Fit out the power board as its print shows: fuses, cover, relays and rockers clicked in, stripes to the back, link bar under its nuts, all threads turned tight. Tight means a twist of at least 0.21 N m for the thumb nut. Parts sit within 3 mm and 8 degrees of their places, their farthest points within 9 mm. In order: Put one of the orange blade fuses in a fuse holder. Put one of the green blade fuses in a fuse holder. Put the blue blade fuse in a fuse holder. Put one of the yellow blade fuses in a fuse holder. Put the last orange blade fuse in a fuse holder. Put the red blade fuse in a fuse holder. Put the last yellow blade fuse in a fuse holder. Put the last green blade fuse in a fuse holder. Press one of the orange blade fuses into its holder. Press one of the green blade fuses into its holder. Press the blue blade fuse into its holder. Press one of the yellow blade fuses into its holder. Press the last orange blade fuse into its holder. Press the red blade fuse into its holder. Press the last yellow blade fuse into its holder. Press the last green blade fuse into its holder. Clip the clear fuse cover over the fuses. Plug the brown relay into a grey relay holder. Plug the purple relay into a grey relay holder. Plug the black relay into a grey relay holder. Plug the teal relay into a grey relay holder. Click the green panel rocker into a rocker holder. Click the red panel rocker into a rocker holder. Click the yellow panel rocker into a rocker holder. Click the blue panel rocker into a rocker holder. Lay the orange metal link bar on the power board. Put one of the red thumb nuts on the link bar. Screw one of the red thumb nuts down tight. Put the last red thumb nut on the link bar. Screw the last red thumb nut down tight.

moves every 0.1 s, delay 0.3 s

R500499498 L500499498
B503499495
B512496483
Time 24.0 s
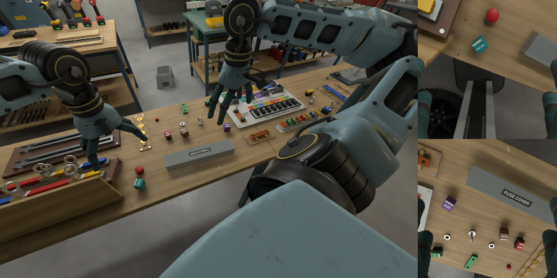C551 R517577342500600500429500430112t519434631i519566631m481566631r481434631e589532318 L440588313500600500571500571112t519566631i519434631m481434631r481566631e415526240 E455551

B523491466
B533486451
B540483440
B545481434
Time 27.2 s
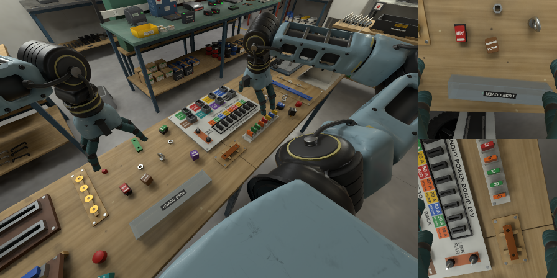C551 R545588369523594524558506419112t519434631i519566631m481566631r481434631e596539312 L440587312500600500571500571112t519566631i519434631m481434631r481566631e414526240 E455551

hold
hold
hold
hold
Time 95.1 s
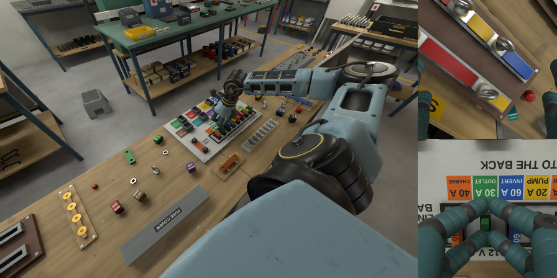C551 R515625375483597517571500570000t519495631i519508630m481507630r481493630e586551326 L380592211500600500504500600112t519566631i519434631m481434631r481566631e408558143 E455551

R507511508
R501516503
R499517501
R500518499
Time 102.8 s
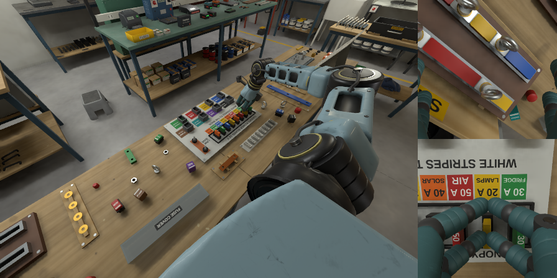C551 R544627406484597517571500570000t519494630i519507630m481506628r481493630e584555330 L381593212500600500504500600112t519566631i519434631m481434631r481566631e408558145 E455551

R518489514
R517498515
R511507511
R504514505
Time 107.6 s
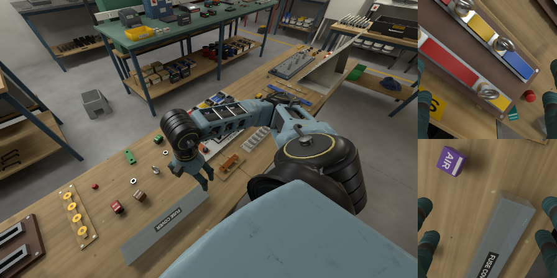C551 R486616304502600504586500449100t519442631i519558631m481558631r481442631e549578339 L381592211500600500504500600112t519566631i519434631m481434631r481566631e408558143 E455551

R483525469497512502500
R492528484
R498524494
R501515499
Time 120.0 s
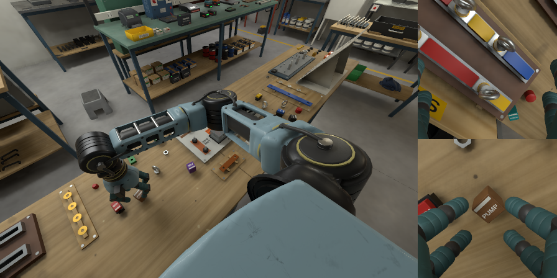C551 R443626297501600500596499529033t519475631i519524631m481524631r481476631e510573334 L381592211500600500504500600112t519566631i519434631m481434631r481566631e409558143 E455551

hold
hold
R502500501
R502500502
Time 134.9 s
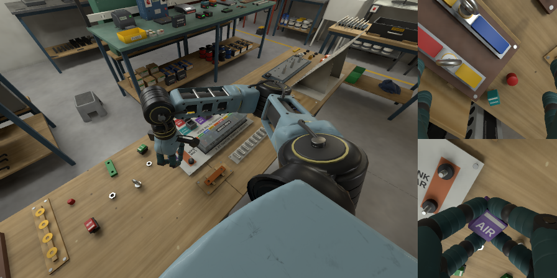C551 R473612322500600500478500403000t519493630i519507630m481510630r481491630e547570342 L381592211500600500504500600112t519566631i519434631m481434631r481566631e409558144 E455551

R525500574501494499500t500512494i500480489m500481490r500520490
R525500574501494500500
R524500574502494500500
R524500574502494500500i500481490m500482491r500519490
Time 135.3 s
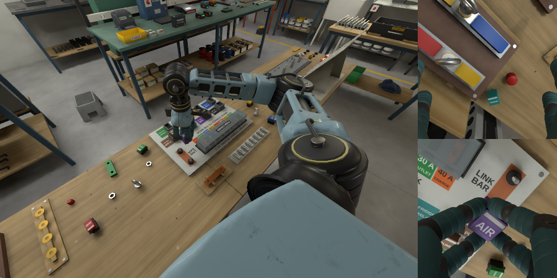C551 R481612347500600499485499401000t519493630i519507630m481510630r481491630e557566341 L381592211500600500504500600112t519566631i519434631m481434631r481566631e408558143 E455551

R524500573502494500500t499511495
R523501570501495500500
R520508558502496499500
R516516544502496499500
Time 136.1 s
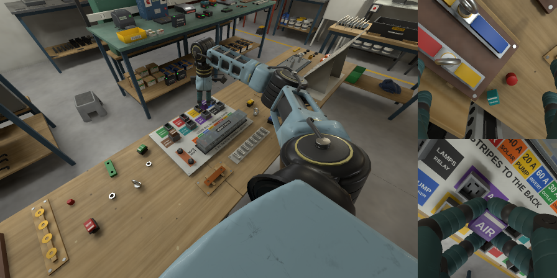C551 R497614396500600498498498400000t519493630i519507630m481510630r481491630e551564342 L381592211500600500504500600112t519566631i519434631m481434631r481566631e408558143 E455551

hold
hold
hold
R500501499501502501500
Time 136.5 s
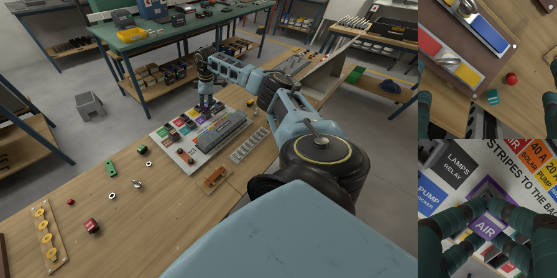C551 R498621399500600499499499400000t519493630i519507630m481510630r481491630e549566342 L381592211500600500504500600112t519566631i519434631m481434631r481566631e408558143 E455551

R500503498502504501500
R500508498501504501500
R501512499
R501516499
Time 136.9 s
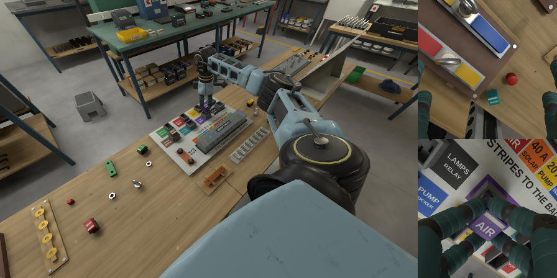C551 R498622399500600501497501400000t519493630i519507630m481510630r481491630e550566342 L381592211500600500504500600112t519566631i519434631m481434631r481566631e408558143 E455551

R500517499
R500518499
R500519500
R500519500
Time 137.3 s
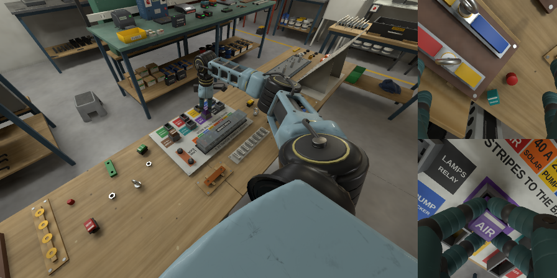C551 R498626399499600501495501400000t519493630i519507630m481510630r481491630e550568342 L381592211500600500504500600112t519566631i519434631m481434631r481566631e408558143 E455551

R500521500500500500500i500481490
Rt500513494m500482491r500519490
R500516500t500514493i500479488m500480489r500522488
R500510500t500516492i500476486m500478488r500524486
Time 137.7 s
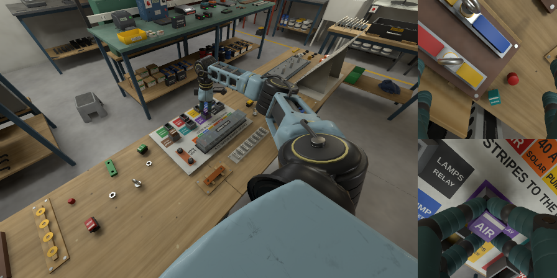C551 R498630401499600502495502400000t519492630i519507630m481510629r481491630e548569343 L380592212500600500504500600112t519566631i519434631m481434631r481566631e408558145 E455551

R500504500t499517491i500475485m500476487r500526485
R500502500t499518490i500473483m500475485r500528483
R500501500m500474485
hold
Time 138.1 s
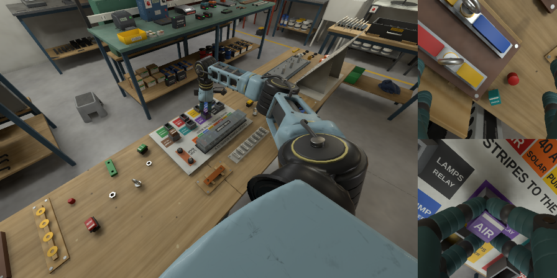C551 R498629401499600502495502400000t519492630i519506629m481509629r481491630e549569343 L380592212500600500504500600112t519566631i519434631m481434631r481566631e408558145 E455551

hold
R500500499t499514493i500479488m500480489r500521488
R500497499t500505498i500492497m500493497r500508497
R500488499t500499500i500501500m500501500r500499500
R502477499t500497500i500503500m500503500r500497500
R508464497500498500500t500495499i500504499m500504499r500496499
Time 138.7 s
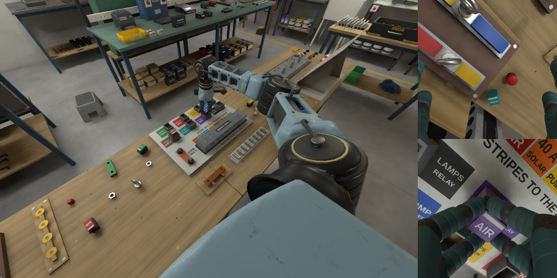C551 R498629399499600501495501400000t519493630i519507630m481509629r481491630e549569342 L380592211500600500504500600112t519566631i519434631m481434631r481566631e408558143 E455551

R519461494500496500500t499486500i500515499m500514500r500487500
R537473490500493500500t499487501i500514501m500511501r500488501
R554487487500490500500
R570496484499486500500t500496501i500505501m500503501
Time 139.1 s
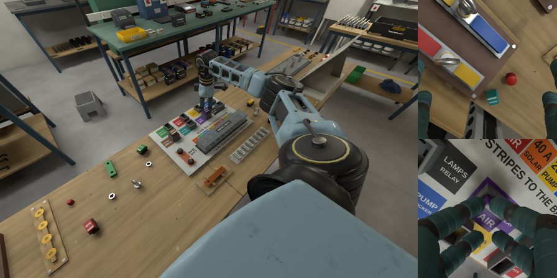C551 R500621399499600501497501400007t519488629i519511630m481514629r481487630e554565341 L381592211500600500504500600112t519566631i519434631m481434631r481566631e409558143 E455551

R578499482499484499500m500502501
R582500480499484499500
R582500479499484499500
R582499479499484499500
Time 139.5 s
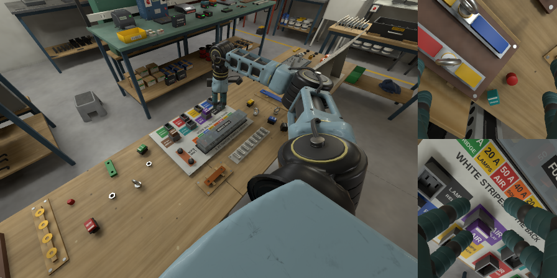C551 R516616395499600502507502400030t519477631i519523631m481523630r481477631e568561337 L381592211500600500504500600112t519566631i519434631m481434631r481566631e408558143 E455551

R582499480499483499500r500499500e537468461
R582499480499483499500
R581500480499484500500
R578501481499485500500
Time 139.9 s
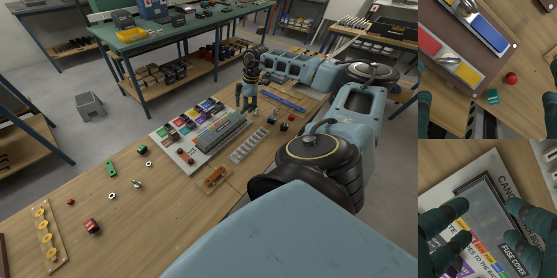C551 R544616388499600501527501404032t519476631i519524631m481524631r481476631e587550325 L380592211500600500504500600112t519566631i519434631m481434631r481566631e408558143 E455551

R571503483499486499500
R556512486499489499500
R538522490500492499500
R521527495
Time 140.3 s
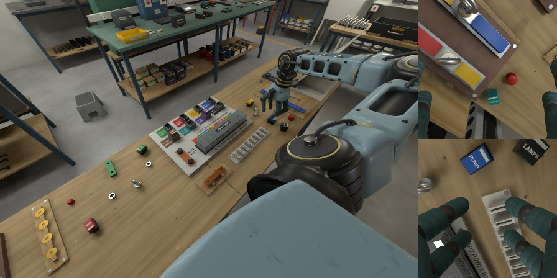C551 R576616381499600500548501412032t519476631i519524631m481524631r481476631e598539309 L380592211500600500504500600112t519566631i519434631m481434631r481566631e408558143 E455551

R509524498500498499500
R502515499
hold
R500501499
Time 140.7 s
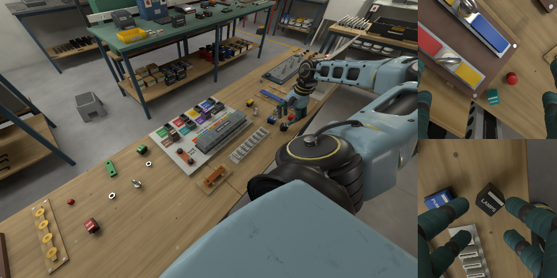C551 R589623378499600500556500417032t519476631i519524631m481524631r481475631e599539308 L380592212500600500504500600112t519566631i519434631m481434631r481566631e408558144 E455551

hold
hold
R500504499t500505500i500495500m500495500r500504500
R500509499
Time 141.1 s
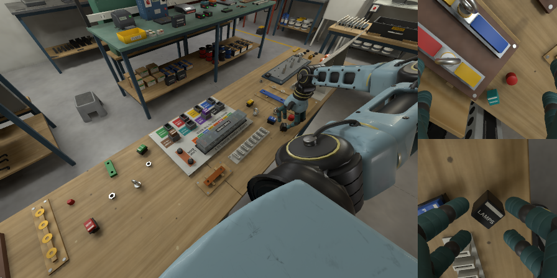C551 R590627378500600500556500417032t519476631i519524631m481524631r481475631e598540309 L380592211500600500504500600112t519566631i519434631m481434631r481566631e408558143 E455551

R499513498500499500500t500505500i500495500m500495500r500504500e500506502
R499513498t500505500i500495500m500495500r500504500
R499509499t500505500i500495500m500495500r500504500
R500504499t500505500i500495500m500495500r500504500
Rt500505500i500495500m500495500r500504500
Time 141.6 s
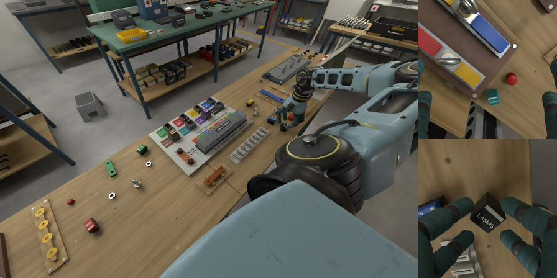C551 R590630378500600500556500417023t519481631i519520631m481520631r481479631e598541310 L380592211500600500504500600112t519566631i519434631m481434631r481566631e408558143 E455551

Rt500505500i500495500m500495500r500504500
Rt500504500i500495500m500495500r500504500
Rr500504500
R501497499t499500500i500499500r500504501
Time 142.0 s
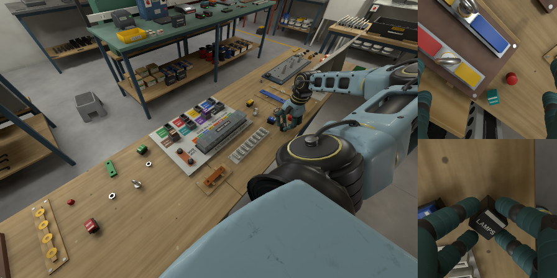C551 R589632378500600500557500418010t519488631i519514631m481514631r481484631e598542310 L380592211500600500504500600112t519566631i519434631m481434631r481566631e408558143 E455551

R500492499m500500499r500504501
R500476499t500513494i500481491m500482491r500516492
R500460499t500520489i500471483m500472483r500525484
R500448499t500516492i500477487m500477487r500519488
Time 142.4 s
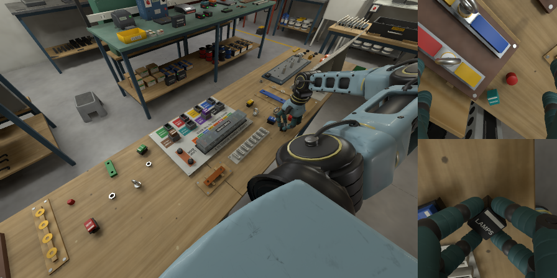C551 R589632378500600500557500418006t519489631i519511632m481511631r481487631e598542310 L380592211500600500504500600112t519566631i519434631m481434631r481566631e408558143 E455551

R500445498t500514493i500478488m500479489r500518490
R501456498t500514493i500477487m500478488r500519489
R501470499t500516492i500475485m500476486r500522487
R500486499m500477487r500522488
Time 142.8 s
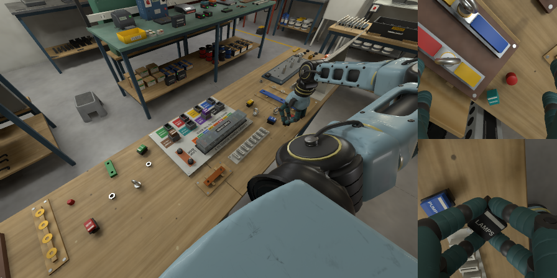C551 R589620378500600500557500418000t519492630i519509630m481508630r481491630e599539306 L380592211500600500504500600112t519566631i519434631m481434631r481566631e408558143 E455551

R500494500t499515492
Ri500476486r500521488
hold
hold
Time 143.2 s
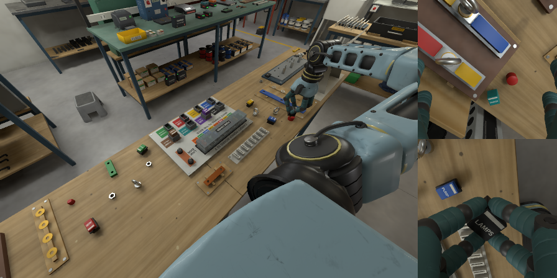C551 R589608378500600500557500418000t519492630i519508630m481508630r481491630e600536304 L380592211500600500504500600112t519566631i519434631m481434631r481566631e408558143 E455551

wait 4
B500500503
B500500513
B500500528
R499499499 B500500542
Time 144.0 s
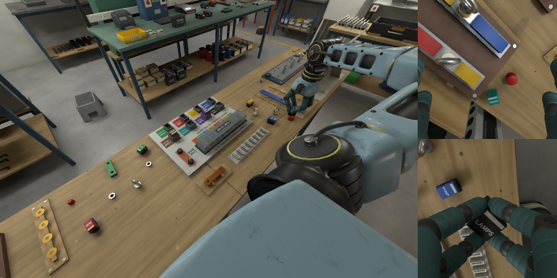C551 R589608378500600500557500418000t519492630i519508630m481508630r481491630e600536304 L380592211500600500504500600112t519566631i519434631m481434631r481566631e408558143 E455551

Rt499512494i500479488m500481490r500518490e501504500 B500500554
Rt499510496i500483491m500485493r500514493 B501500563
B501500570
B501500573
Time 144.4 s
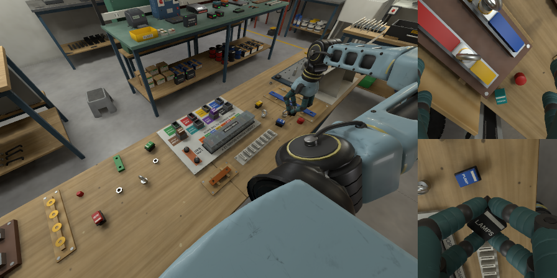C551 R589608378500600500557500418000t519492630i519508630m481508630r481491630e600536304 L380592211500600500504500600112t519566631i519434631m481434631r481566631e408558143 E455551

B500500572
Rt500510496i500484492m500485493r500514494 B500500569
B500500563
B500500554
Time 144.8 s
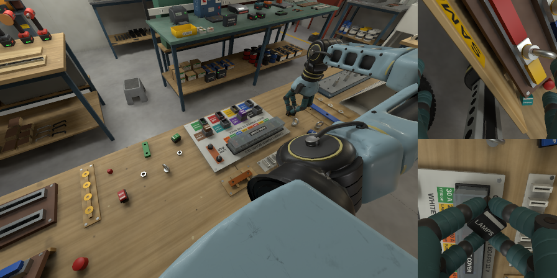C551 R589607378500600500557500418001t519492630i519508630m481508630r481490630e598536306 L380592211500600500504500600112t519566631i519434631m481434631r481566631e410558141 E455551

Rt499509496i500485493m500487494r500513494 B500500542
Ri500486493m500488494r500512494 B501500529
R501500499t499508497i500487494m500489495 B501500514
Rr500511495
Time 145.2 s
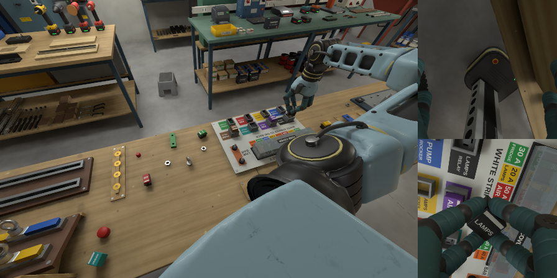C551 R589607378500600500557499418001t519492630i519508630m481508630r481490630e600536304 L380592211500600500504500600112t519566631i519434631m481434631r481566631e408558143 E455551

hold
hold
Rt499507497i500488495m500490496
Rr500510496
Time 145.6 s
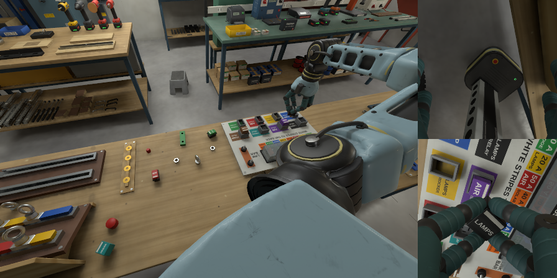C551 R589608378500600500557499418001t519491631i519509631m481508630r481490630e600536304 L380592211500600500504500600112t519566631i519434631m481434631r481566631e408558143 E455551

hold
Rr500509496
Ri500489495m500491496
Rt500506497
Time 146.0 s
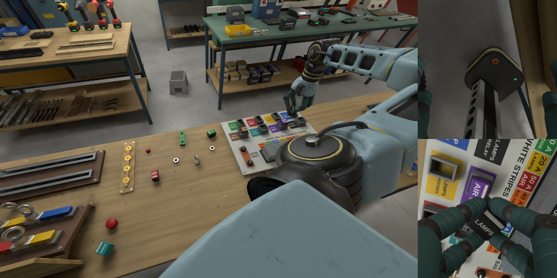C551 R589608378500600500557500418001t519491631i519509631m481508630r481490630e600536304 L380592211500600500504500600112t519566631i519434631m481434631r481566631e408558143 E455551

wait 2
R504501501500506500500t499507497i500488494m500490495
R510502504500514500500t499508497i500486494m500488495r500511495
R520506509500529500500i500486493r500512494
R529509513501542500500t499509496
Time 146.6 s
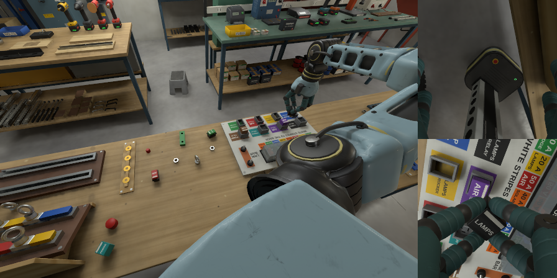C551 R589608378500600500557500418001t519491630i519509631m481508630r481490630e600536304 L380592211500600500504500600112t519566631i519434631m481434631r481566631e408558143 E455551

R537511517501553500500i500485493m500487494r500513494
R540513518501558500500t500510496i500484492m500485493r500514493
R536518517501553500500t500511495i500482491m500483492r500516492
R529522514501543499500t499512494i500481490m500483491r500517491
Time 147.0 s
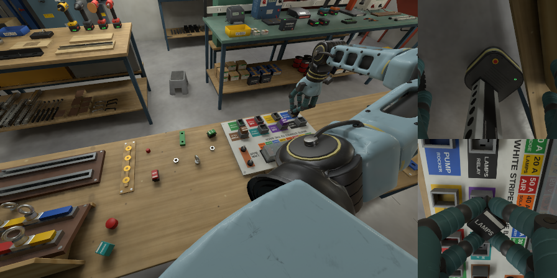C551 R597610381500600500522500402001t519491630i519509631m481508630r481490630e599537306 L380592211500600500504500600112t519566631i519434631m481434631r481566631e408558143 E455551

R519523509501528499500t499511495
R511520504501515499500i500482490m500484492r500516492
R504512501501506499500
hold
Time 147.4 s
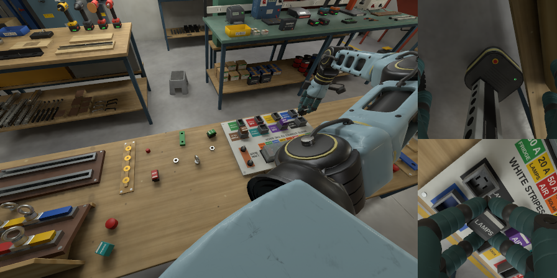C551 R609618388499600500458500409000t519492630i519508631m481508630r481490630e595543315 L380592211500600500504500600112t519566631i519434631m481434631r481566631e408558143 E455551

R500500498t499507497i501487494m501489495r501511495
hold
Rt499508497
hold
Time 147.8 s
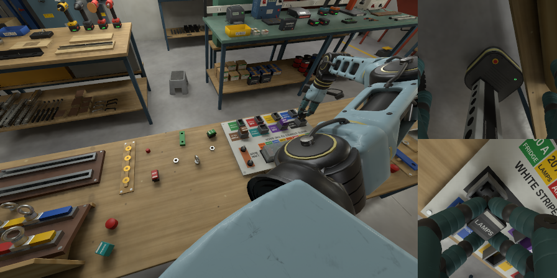C551 R611621388500600501453501412000t519492630i519508630m481508630r481490630e594544316 L380592211500600500504500600112t519566631i519434631m481434631r481566631e408558143 E455551

hold
R503499498500501500500
R506500497
R506504496
R504508497t499508497i501488494m501490495r501511495
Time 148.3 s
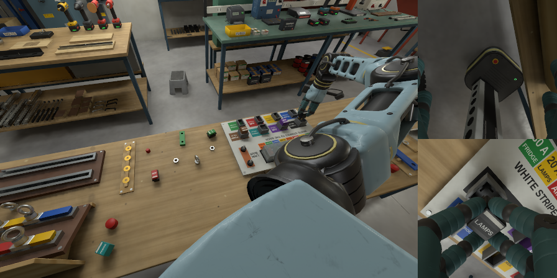C551 R611621388500600501453501411001t519491630i519508631m481508630r481490630e594544316 L380592211500600500504500600112t519566631i519434631m481434631r481566631e408558143 E455551

R502513498
R501515499
R500517499t499507497m501490496r501510496
R500517499m501490496r501510496
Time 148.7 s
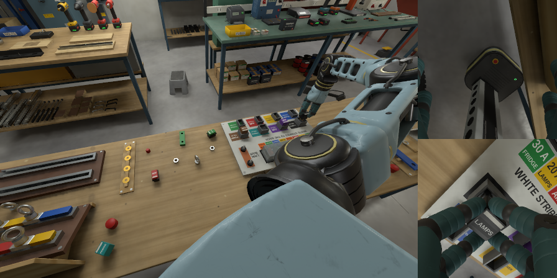C551 R612623387500600501453501412001t519491630i519509631m481508630r481490630e594544316 L380592211500600500504500600112t519566631i519434631m481434631r481566631e408558143 E455551

R500517499i501488494
R500519499t499509496i501485493m501487494r501513494
R501519501499500500500t500512495i500481491m500482491r500517492
R500516500t500515493i500478488m500479488r500521489
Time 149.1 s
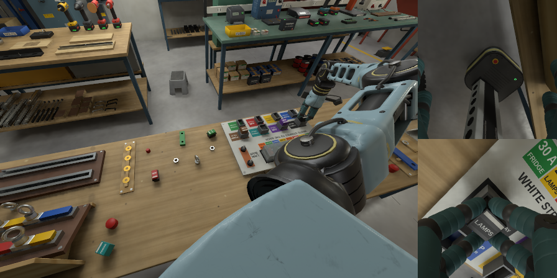C551 R613628388500600501453501412001t519492630i519509630m481508630r481490630e593546318 L380592212500600500504500600112t519566631i519434631m481434631r481566631e408558144 E455551

R500516500t500517491i500475485m500476485r500524486
R500514500t499518490i500475484m500476485r500525485
R500508500t499519490i500473483m500474484r500527484
R500502501t499522488i500470480m500471481r500531481
